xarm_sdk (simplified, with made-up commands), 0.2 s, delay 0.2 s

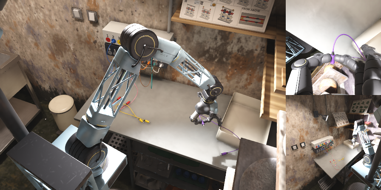R 600 -338 187, -3 -1 -100, 69 -73 -2, 4, tips 0 -16 157, 30 94 177, 0 11 160, -30 95 176. Base. Camera -249 -486 1239, 59 37 -72, 52 -85 -2
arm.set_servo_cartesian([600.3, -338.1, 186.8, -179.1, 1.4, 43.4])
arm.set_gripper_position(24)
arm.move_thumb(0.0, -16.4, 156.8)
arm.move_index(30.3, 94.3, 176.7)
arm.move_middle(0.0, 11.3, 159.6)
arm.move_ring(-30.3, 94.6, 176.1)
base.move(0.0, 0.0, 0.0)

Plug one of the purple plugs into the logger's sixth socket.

arm.set_servo_cartesian([613.7, -241.8, 247.0, -174.7, 3.1, 78.2])
arm.set_gripper_position(0)
arm.move_thumb(0.0, 1.0, 146.3)
arm.move_index(30.3, 94.2, 176.7)
arm.move_middle(0.0, -17.0, 139.8)
arm.move_ring(-30.3, 94.5, 176.2)
